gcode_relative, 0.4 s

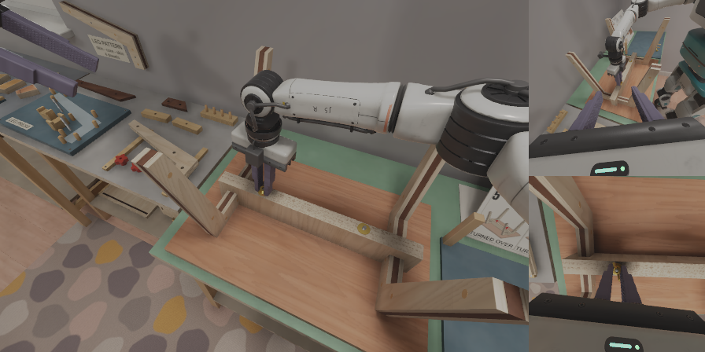R 517 2 114, 0 0 -100, -53 -85 0, 16. L 513 288 411, 3 -82 -57, -100 -3 0, 66. Base. Head 0 50. Camera 147 0 596, 65 0 -76, 0 -100 0

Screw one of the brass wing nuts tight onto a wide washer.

T1 G91 G1 X-0.4 Y-0.2 Z-0.1 A-0.1 B-0.4 C-22.1 S0.0
